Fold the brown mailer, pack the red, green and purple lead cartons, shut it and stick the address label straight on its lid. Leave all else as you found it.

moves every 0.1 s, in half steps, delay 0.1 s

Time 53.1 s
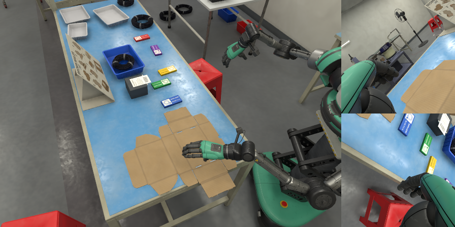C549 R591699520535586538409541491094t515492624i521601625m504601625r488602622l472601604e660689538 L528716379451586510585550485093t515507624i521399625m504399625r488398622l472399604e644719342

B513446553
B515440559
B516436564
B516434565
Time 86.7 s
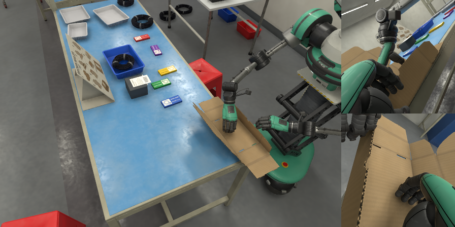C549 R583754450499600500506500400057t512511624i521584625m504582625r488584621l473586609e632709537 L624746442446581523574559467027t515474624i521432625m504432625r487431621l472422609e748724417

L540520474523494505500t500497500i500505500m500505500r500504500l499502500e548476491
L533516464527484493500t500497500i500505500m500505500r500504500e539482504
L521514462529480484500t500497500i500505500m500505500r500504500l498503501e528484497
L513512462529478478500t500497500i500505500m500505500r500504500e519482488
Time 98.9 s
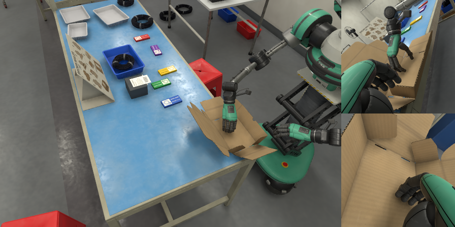C549 R583754450499600500506500400055t512512624i520583625m504582625r488580621l473582609e632710537 L636728413473595518578532446052t515484624i521417625m504417625r488416622l473414609e751702388

R500430519494508494500t504536490i500479497m500489498r500496500l500497500 L414464526486514482500t500508500i500497500m500497500r500498500l500497500e354532505
R505436528493522492500t503529490i500481496m500487498r500493500l500494500 L407492537487514485500i500497500l500498500e356520515
R505454530494530489500t498487504i500502501m500500501r500497500l500496500 L410510540488512489500m500498500
R504476518498520492500t498483508i500503503m500499502r500495500l500494500 L445512524
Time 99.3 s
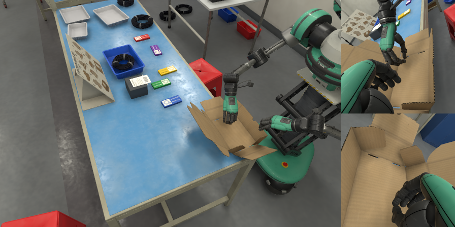C549 R584742455504600497496497400000t518550615i521560622m504568623r488573621l473575609e632710543 L618723418489599510575515436061t515491624i521415625m504415625r488414622l472412610e722707387

Rt498485508i500503503m500499502r500495500l500495500 L482504508498502501500
Rl500495500
Rt500503500i500495500m500495500r500495500l500495500
Rt500506500i500494500m500495500r500495500l500495500 L500500500500500500500
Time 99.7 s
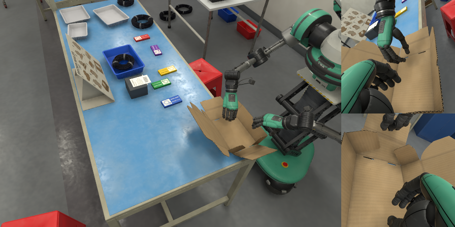C549 R584740456506600496490496401020t515531625i521565626m504568625r488568621l473570609e633710545 L614724420490599508574513434062t515491624i521415625m504414625r488414622l472412609e713707389

Ri500494500m500495500r500495500l500495500 L502498499
R499504496501496502500i500494500m500495500r500495500l500496500 L513496496501498502500
R503504495t500505500i500494500m500495500r500495500l500496500 L513496494501500504500
R506488506497510497500t500505500i500494500m500495500r500495500l500496500 L474508511497504499500
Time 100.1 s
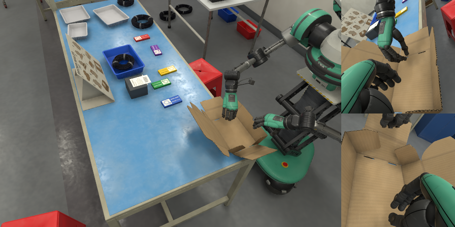C549 R584741456505600496492497400007t515537625i521557626m504561625r488561621l473563609e632710545 L615723420489599508575513435062t515491624i521415625m504414625r488414622l472412609e714707389

R507472523495526491500t500505500i500494500m500495500r500495500l500496500 L426520532493510492500t500498500i500502500m500503500r500502500l500502500
R505466536494534489500m500495500r500495500l500496500 L402526547489512487500t500494500i500503500m500501500
R509468539492534490500m500495500r500495500l500496500 L405532544487512487500t500498500i500502500m500502500r500502500
R514470542492534488500t500502499m500495500r500495500l500496500 L427550534491508490500
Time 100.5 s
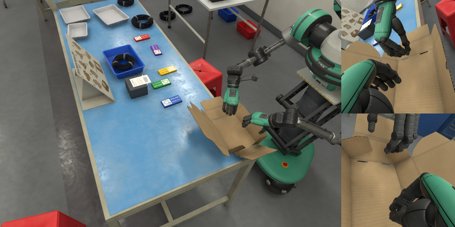C549 R585735460509599491474494404000t515541625i521552626m504555625r488555622l472558609e635712550 L601727426496600504570505429057t515488624i521417625m504416625r488416622l473414610e700706393

R521472546492534488500t501513495i499492497m500498498l500495500 L452570522492506496500
R531480555492534488500t500506498i500496498m500501499 L478584509
R537490564489534487500 L492586502
R543500574487532485500m500501501 L500582500
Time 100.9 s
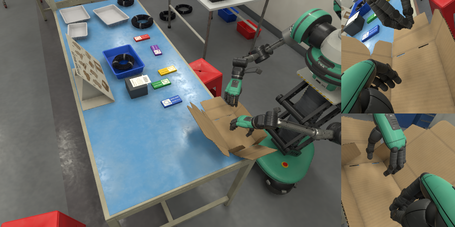C549 R591730470514597482450491414000t514543624i521552626m504553624r488551622l472553609e641715561 L593742429500600500568500426057t515489624i521417625m504417625r488416622l472414609e688705401

R547504581487532485500 L500572500
R551506585487532485500 L503558501
R551508580487530485500e601502570 L503540501
R545516574485530486500e608502555 L502524499
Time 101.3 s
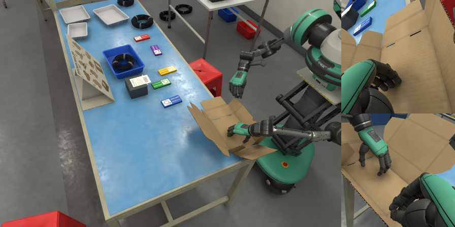C549 R601730486517593468431488429000t514543624i521552626m504554625r488551622l472553609e658718578 L592754430499600500568501426058t515490624i521417625m504417625r488416622l472414609e690709404

R534528560483528487500
R519548538478526490500
R504562520475524493500 Lt500498501
R496574508473524496500 Lt499497501
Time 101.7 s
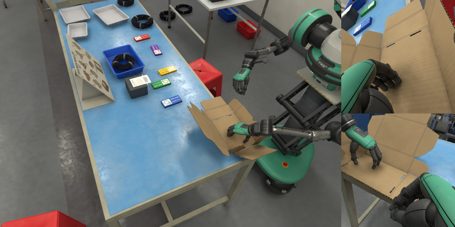C549 R608737496516586451417484446000t514543624i521552626m504554625r488551622l472553609e680718586 L592754430499600500568500426059t515491624i521417625m504417625r488416622l472414609e689709404

R492570502476522497500
R494544500485514499500
R495516497 Lt499497501
L504524499502500499500m501499501
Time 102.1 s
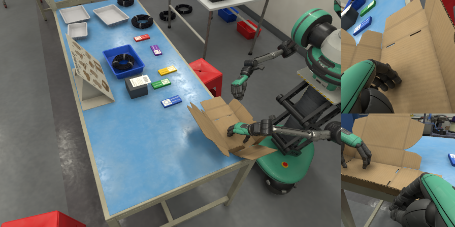C549 R606747497510577437411479459000t514543624i521552626m504554625r488551622l472553609e693720583 L592754430499600499568500427058t515491624i521417625m504417625r488416622l472414609e689709404

Lt499496501
Ri500496499 Lt499496500
Li500502500m500501500
Lt500491499i500505500m500502500
R497502497 Lt500485499i500508500m500504500
L505524496t501486499i500507500m500503500
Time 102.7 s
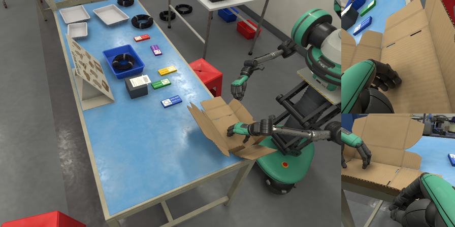C549 R606747496510577438411479459000t514543624i522552626m504554625r488551622l472553609e693720582 L592754430499600499568500427058t515491625i521418625m504418625r488416622l472414609e689709404

R497500497499500498500 Lt500488499i500505500m500502500
R496500499 Lt500491500i500502500m500499500
Lt500494500i500501500
R484502488500502500500 Lt500496500i500499500m500498500
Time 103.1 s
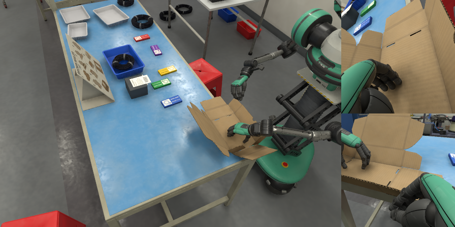C549 R606747496511577437411479459000t514543624i522552626m504554625r488551622l472553609e693720582 L592754430499600499568500427054t515489624i521420625m504420625r488416622l472414609e689709404

R464504472500508500500 Lt500497500
R442504458501508497500
R430502453503504495500 Lt500498500
R426500446505502490500 Li500498500m500499500
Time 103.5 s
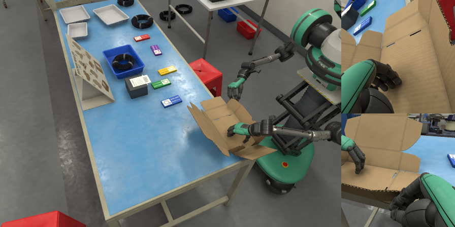C549 R598748490509577437409480463000t514543624i522552626m504553625r488551622l472553609e688724577 L592754430499600499568500427055t515490624i521420625m504419625r488416622l472414609e689709404

R433500437508500485500
R453498427513500483500 Lt500498500
R478496419522500482500
R501496420529500486500t501504498
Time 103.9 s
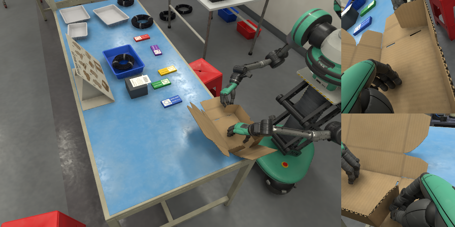C549 R587748480516579441408491462000t514543624i522551626m504553625r488551622l472553609e670727565 L592754430499600499568500427056t515490624i521420625m504419625r488416622l472414609e689709404

R520500431535500493500e464502436
R533506445537500497500i499497499
R540508455537498497500t501503499
R541512466530498496500
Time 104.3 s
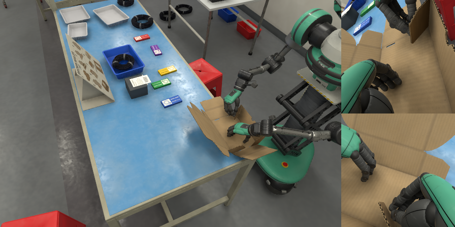C549 R592748465522590463408507462000t514543624i522552626m504554625r488551622l472553609e661727552 L592754430499600500568500427056t515490624i521420625m504419625r488416622l472414609e689709404

R538514475521498500500e493498483
R527512485513498500500e493498498
Ri500497499e492498502
R478498509501500504500t502509497i500493498m500498499
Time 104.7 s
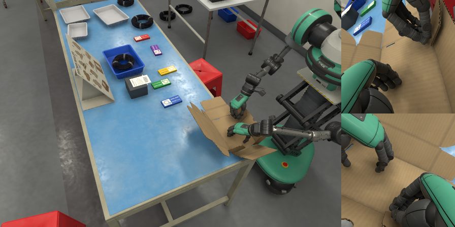C549 R598750462523594476408513463000t514544623i521552626m504554625r488551622l472553609e659727547 L592754430499600500568500427056t515490624i521420625m504419625r488416622l472414609e689709404

R435488527498500513500t503522490i499486494m500494497
R405480544500496519500t503524488i498485493
R398478554504488518500t502514494i498491496m500497498
R402484561509482510500t502502499i498499499m501499499
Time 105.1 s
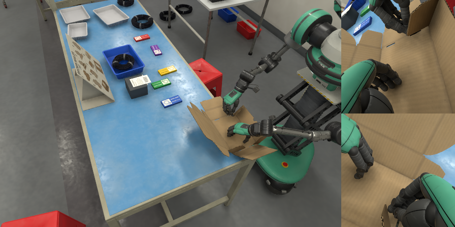C549 R585747468515596477408505461000t513550621i523547624m503554625r488551622l472553609e655725550 L592754430499600499568500427056t515490624i521420625m504418625r488416622l472414609e689709404

R406488566515478501500t501495501i499502501m501500500
R401490557518478498500m500499500
R392494537518480496500
R389498507511488496500
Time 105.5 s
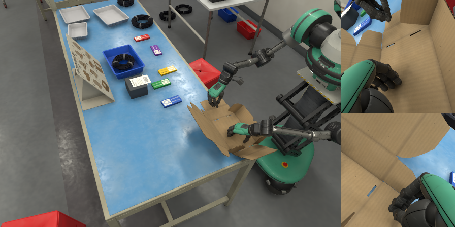C549 R565745481516598490415508448000t512547622i522550625m504554625r488551622l472553609e642717553 L592754430499600499568500427056t515490624i521420625m504418625r488416622l472414609e689709404

R388504479505498496500i500501500
R401508461497508497500
R420510454487516498500t501498500
R448512458478522497500i501501501
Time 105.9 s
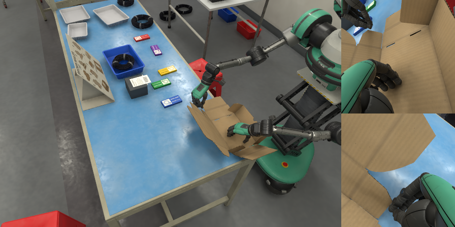C549 R546745479519598493416513447000t512546622i522550625m503554625r488551622l472553609e627704540 L592754430499600500568500427056t515490624i521420625m504418625r488416622l472414609e689709404

R472516465472526497500
R491516471471526495500e511514501
R503516476470524491500
R519512488470518485500
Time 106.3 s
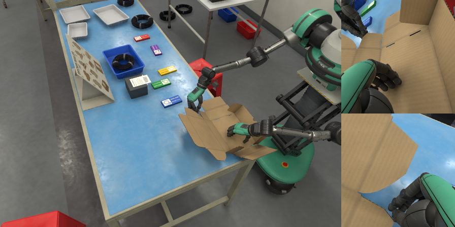C549 R539747470520593469408507461000t513545622i523551626m503554625r488551622l472553609e625701534 L592754430499600499568500427056t516490624i521420625m504418625r488416622l472414609e689709404

R538510500471510476500i499499500m501499500
R559508508477502474500t502505499i499495498m501497499
R578512506479496480500t503515493i498487494m501492496
R592514491485496494500t505525485i498482491m501489494
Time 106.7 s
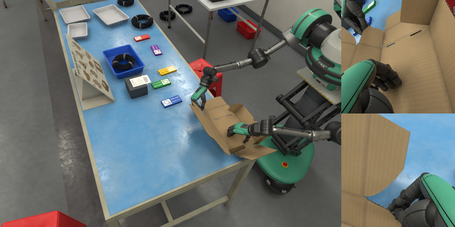C549 R547745471529582451407512465000t512550620i523550625m504556626r488551622l472553609e630707538 L592754430499600499568500426056t515491624i521421625m504419625r488416622l472414609e689709404

R599520468492496509500t505519489i496489494m501489495
R576500450503498522500t503512493i500496497m500492496
R555500436516498524500t504503498i505499500m500493497r500496500l500496500
R530504423528498522500t503495501i505506503m500496498r499500500l501500500
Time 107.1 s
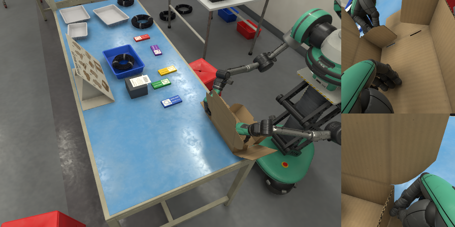C549 R564747464524583449407504463000t510552619i521543622m503557627r488551622l472553609e643719545 L592754430499600500568500427056t515490624i521420625m504418625r488416622l472414609e689709404

R511512419533498519500t501493502i502509504m501497499r500501500l500501500e475480456
R496514428530498515500r500502500l500502500e458468461
R484518444522498510500t500496502e458464467
R484514465512500505500i500501500e471474476
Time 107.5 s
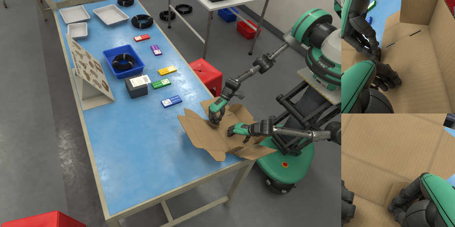C549 R566749450513594468407500462000t512547620i524550626m504555626r488551622l472553609e640717538 L592754430499600500568500427056t515490624i521420625m504418625r488416622l472414609e689709404

R491506484505500503500
R509486510503490501500
R531458536503476501500i500499500
R540442552504466505500t500494501i500502501m500503500r500504501l499504501
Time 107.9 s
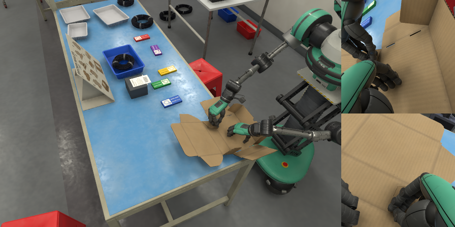C549 R566748449512595473409500458000t512546621i524551626m504555626r488551622l472553609e637713536 L592754430499600500568500427056t515490624i521420625m504418625r488416622l472414609e689709404

R534440554505464509500t499479503i501516503m499512501r499516502l498515503
R525448551505462509500t499465502i502530502m500523501r500527501l499528502
R519452546503462510500t500467501i500529500m500524500r500529499l501524500
R518460549500464513500t501479500i498523498r501519498l501516498
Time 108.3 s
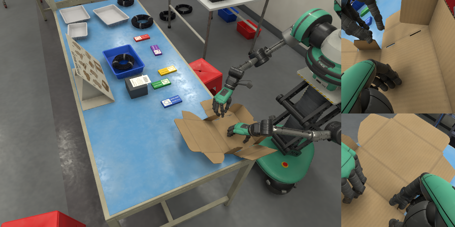C549 R573736460512597479423496437034t511521624i525569629m504571627r487571623l470574612e636713549 L592754430499600500568500427056t515490624i521420625m504418625r488416622l472414609e689709404

R518468555499464515500t502491500i497507497m500510499r500510499l502510498
R525486565493466517500t502498500i498505497
R534508577487470519500l501504499
R541526588483474518500t501500500i499503499
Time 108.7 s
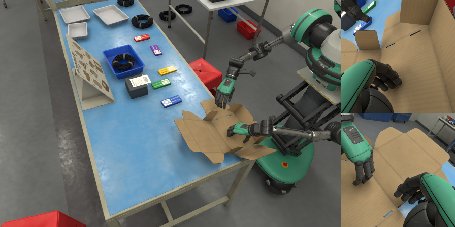C549 R579731472505598478442485420062t513507623i522584626m504585626r487586622l472587610e638712563 L592754430499600500568500427056t515490624i521420625m504418625r488416622l472414609e689709404

R542536591479476519500
R543542593479476519500t501500501
R545542593479476519500t501501501
R545542593479476519500
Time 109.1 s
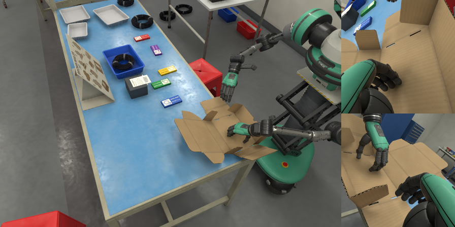C549 R587737488497594467457468415064t514507624i521586625m504585626r487586622l472588609e654710585 L592754430499600500568500427056t515490624i521420625m504418625r488416622l472414609e689709404

R542544591479478519500e595498541
R536554579475482521500
R529568558470490518500
R519582534467498515500
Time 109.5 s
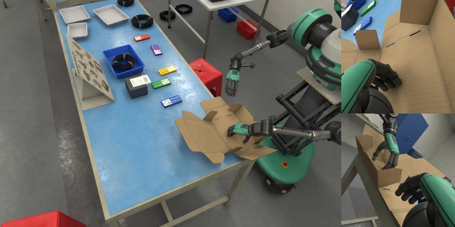C549 R597747506488585448479447418062t515508624i521586625m504585626r487586622l472588609e673710595 L592754430499600500568500427056t515490624i521420625m504418625r488416622l472414610e689709404

R510590511466504511500
R505594496466508511500
R503592491467510509500
R500592487467512509500
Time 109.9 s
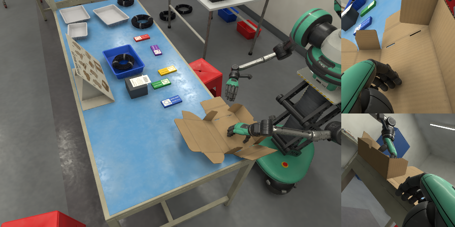C549 R598762509480570431482428432062t515508624i521586625m504585626r487586622l472588609e685722580 L592754430499600499568500427056t515490624i521420625m504418625r488416622l472414609e689709404

R493592483467510509500
R471570476475508506500
R441538469
R443514474
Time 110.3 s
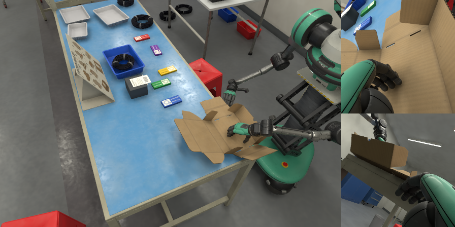C549 R594779504470549418483413454062t515508624i521586625m504585626r487586622l472588609e678729562 L592754430499600499568500427056t515490624i521420625m504418625r488416622l472414609e689709404

R468506487502500499500
hold
hold
R498502501
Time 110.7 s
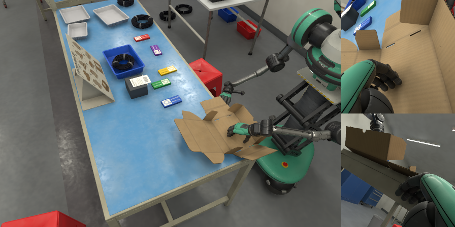C549 R589780502470549418483413453062t515508624i521586625m504585626r487586622l472588609e669728557 L592754430499600499568500427056t515490624i521420625m504418625r488416622l472414609e689709404

hold
hold
R498504501
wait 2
R498496501
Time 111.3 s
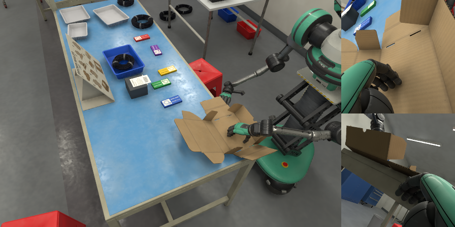C549 R588780502470550418483413453062t515508624i521586625m504585626r487586622l472588609e669728557 L592754430499600499568500427056t515490624i521420625m504418625r488416622l472414610e689709404

R498472501e524502522
R500444500e542502533
R501428497e547500533
R497428497500502500500e536496526
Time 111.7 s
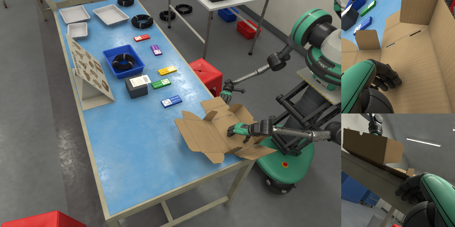C549 R589775502471550419483413453062t515508624i521586625m504585626r487586622l472588609e673729561 L592754430499600500568500427056t515490624i521420625m504418625r488416622l472414609e689709404

R480444492r500500499
R463458485
R457458472506500498500
R462450462513500496500m500503499
